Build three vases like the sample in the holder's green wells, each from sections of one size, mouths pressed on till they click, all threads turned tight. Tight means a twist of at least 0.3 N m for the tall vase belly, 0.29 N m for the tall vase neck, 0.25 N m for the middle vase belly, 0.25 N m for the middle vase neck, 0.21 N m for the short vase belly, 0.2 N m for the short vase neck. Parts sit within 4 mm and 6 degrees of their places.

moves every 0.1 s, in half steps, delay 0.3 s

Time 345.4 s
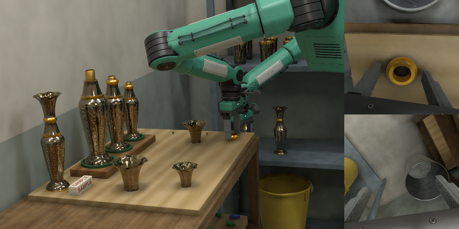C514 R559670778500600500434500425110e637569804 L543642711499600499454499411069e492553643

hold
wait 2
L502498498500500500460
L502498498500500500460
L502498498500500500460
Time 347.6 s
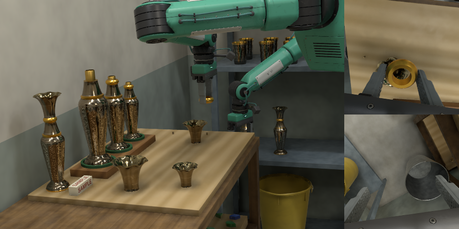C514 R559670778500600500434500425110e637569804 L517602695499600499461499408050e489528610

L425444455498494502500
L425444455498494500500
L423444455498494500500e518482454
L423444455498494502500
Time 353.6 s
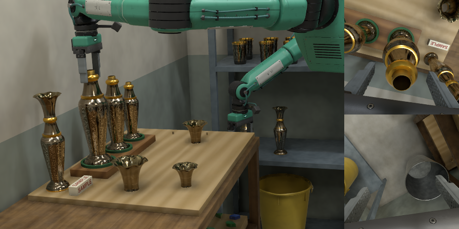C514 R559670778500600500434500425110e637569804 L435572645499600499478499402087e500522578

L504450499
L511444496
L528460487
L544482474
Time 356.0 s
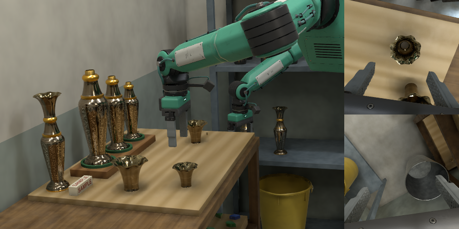C514 R560670778500600500434500425110e637569804 L500616604499600499470499405087e552532533

L504512499
L504500499500500500500
hold
hold
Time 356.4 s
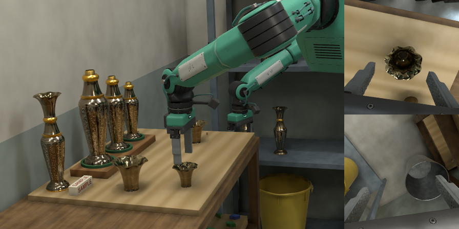C514 R559670778500600500434500425110e637569804 L501624603499600500469500405087e550532534

hold
hold
L502498500
hold
L502498500
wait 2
L506510497
L507524495
L505540495
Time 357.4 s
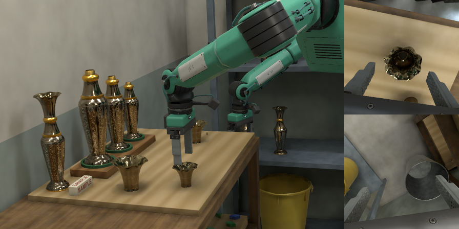C514 R559670778500600500434500425110e637569804 L501624603499600500469500405087e550532534

L504548497
L504544499e466490514
L504530501e470490514
L504514501e479492510
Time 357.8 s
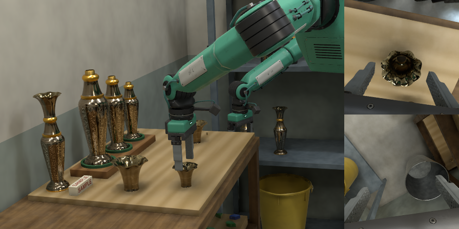C514 R559670778500600500434500425110e637569804 L501631602500600500469499405087e547531535

hold
hold
hold
L502498500500500500460
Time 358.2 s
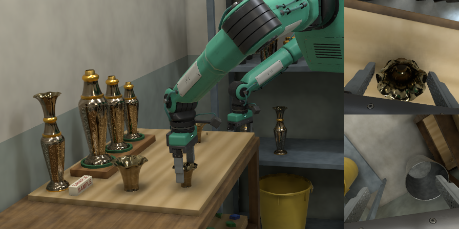C514 R559670778500600500434500425110e637569804 L501637602499600499469499405087e543530537

L502498500500500500460
L502498500500500500460
L502498500500500500490
L502494500500500500490
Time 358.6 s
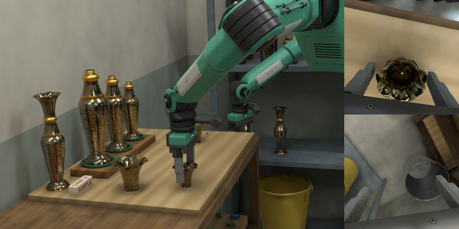C514 R559670778500600500434500425110e637569804 L501637602499600500469499405067e543530537

L502482500500500500490
L502466502
L503442504
L500420510e530502486
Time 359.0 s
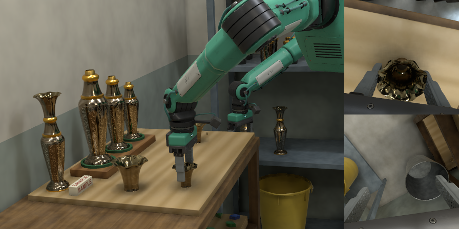C514 R559670778500600500434500425110e637569804 L501636602500600500469500405066e543530537

L491410528500502500500e509506496
L480412548498506500500e475506511
L472424568498508500500e445506524
L468434579500506500500
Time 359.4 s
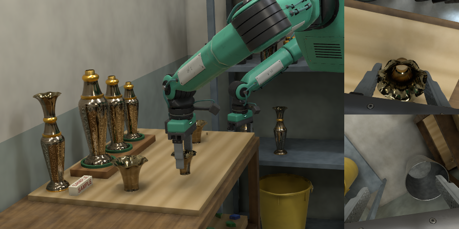C514 R559670778500600500434500425110e637569804 L501623604500600500469500405066e549530534

L467438585500506500500
L467444585500506500500
L465446588500508500500
L464450590500508500500
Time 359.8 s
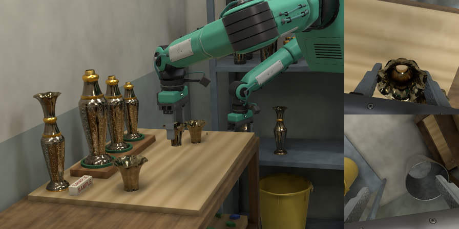C514 R559670778500600500434500425110e637569804 L494607619500600500465499406066e536530541

L464452590500506502500
L464452590500506502500
L464452592500508500500
L464454592500508500500e432478586
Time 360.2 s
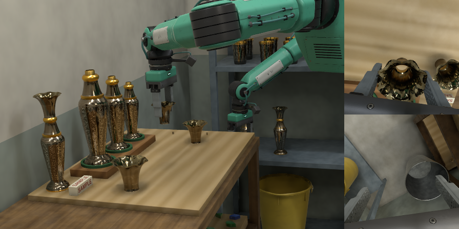C514 R559670778500600500434500425110e637569804 L486596638500600499460499408066e518529554

L462456592500506502500e438474586
L462458592500506502500e445474587
L464460592500506500500
L462458594500508500500
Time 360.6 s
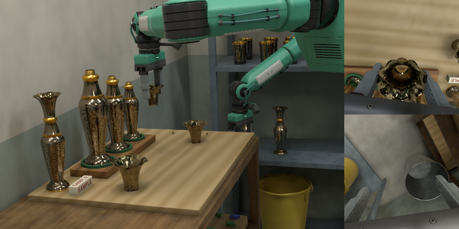C514 R559670778500600500434500425110e637569804 L477586658500600499455499411066e504524572

L462464594500508502500
L462468594500506502500
L461472597500506502500
L461478599500506502500e477480606
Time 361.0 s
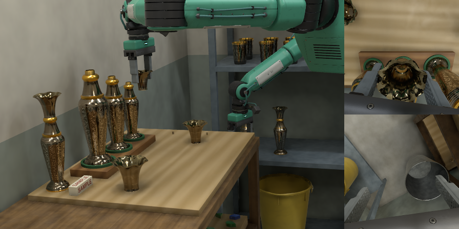C514 R559670778500600500434500425110e637569804 L468578678500600499451499413066e494520592

L465494590500506502500
L469506577
L480518548502502502500
L492522524
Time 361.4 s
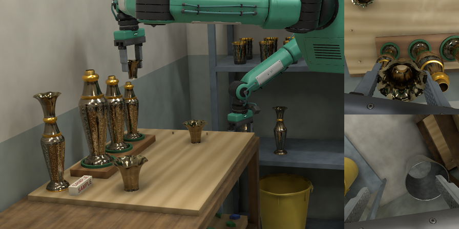C514 R559670778500600500434500425110e637569804 L459573699500600499447499415066e489517613

L499516504
L502504498
hold
hold
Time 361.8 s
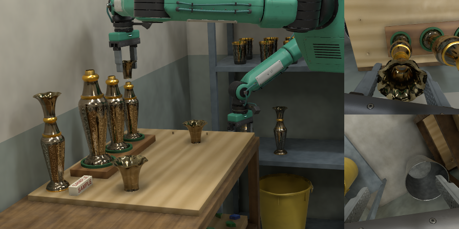C514 R559670778500600500434500425110e637569804 L456577708500600499446499416066e488518620

hold
L504500501
hold
L504504501
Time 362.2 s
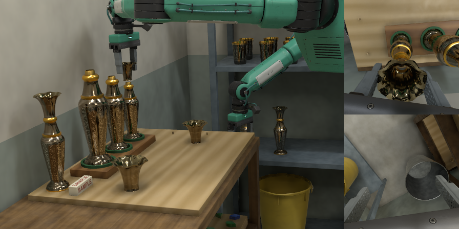C514 R559670778500600500434500425110e637569804 L455578708499600500446500416066e488519620

L504508499
L504510499
L502508500
L502508500
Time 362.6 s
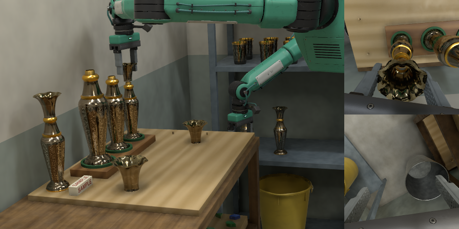C514 R559670778500600500434500425110e637569804 L456579708499600500446500416066e488519621

L504508499
L504510499
L502498500
hold
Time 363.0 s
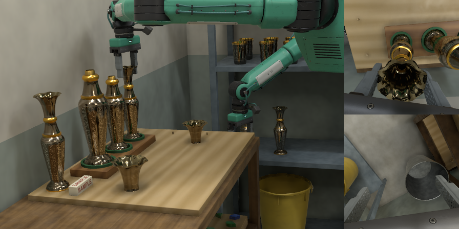C514 R559670778500600500434500425110e637569804 L456581708500600500446500416066e488520621

hold
hold
hold
hold
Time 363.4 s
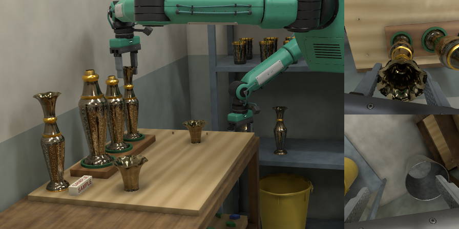C514 R559670778500600500434500425110e637569804 L456581708500600500446500416066e488521621

L502498500500500500525
hold
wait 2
L504498499
L504510499
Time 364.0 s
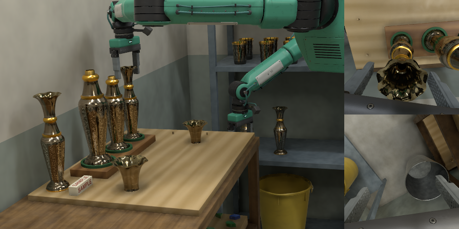C514 R559670778500600500434500425110e637569804 L456581708500600500446500416091e488521621

L504526499
L504542499
L502548500
L502542500
L504534499
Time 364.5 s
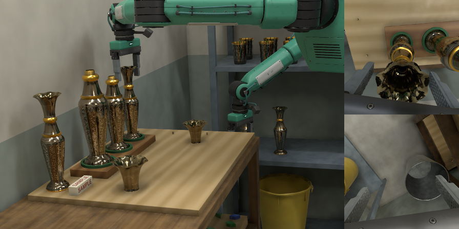C514 R559670778500600500434500425110e637569804 L456585708500600500446500416091e488523621

L504524499
L504518499
L504516499
L502524498
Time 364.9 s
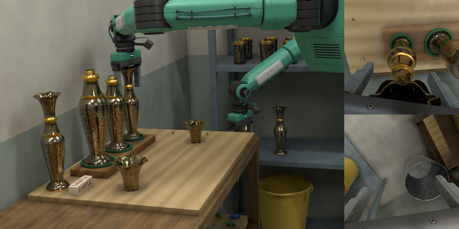C514 R559670778500600500434500425110e637569804 L456594708500600500446500416091e488527621

L502528498e498508513
L502534498e499506508
hold
L503534495
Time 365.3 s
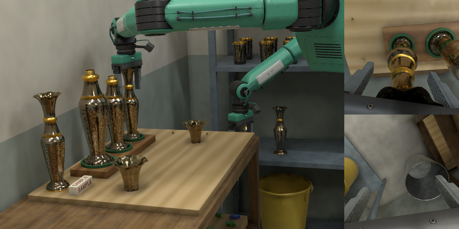C514 R560670778500600500434500425110e637569804 L456595708499600500446500416091e488527622

hold
hold
L503516495498500498512
L503496495
L502462498
